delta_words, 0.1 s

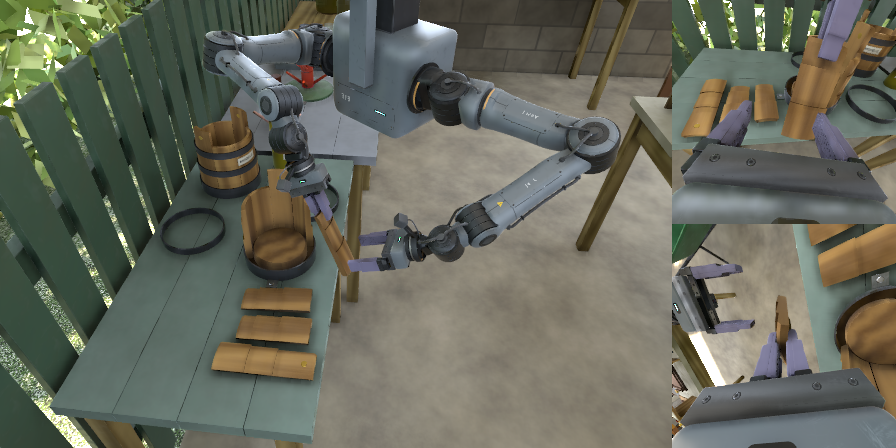R -35 739 876, 37 90 -24, -89 41 17, 13. L 51 787 792, -89 37 25, 29 7 95, 87. Base. Camera 970, 0 66 75, 100 1 0

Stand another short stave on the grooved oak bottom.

R left 8 up 1 away 22 tipaway 3 ccw 1 tipleft 5 close 13 L left 46 down 20 near 3 ccw 3 tipright 9 B500500500
